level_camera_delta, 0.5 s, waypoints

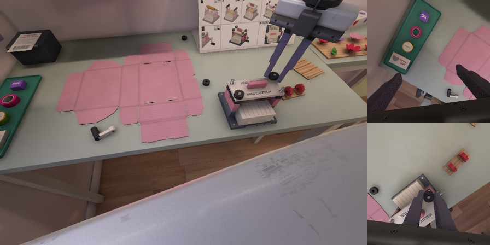R 248 283 341, 0 100 0, 80 0 -60, 24. L -442 172 282, 0 100 0, 65 0 76, 128. Base. Head -20 57. Camera 390, 0 84 54, 100 0 0

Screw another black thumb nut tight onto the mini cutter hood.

R500500500500629501476 L500500500 B500500500 E503498
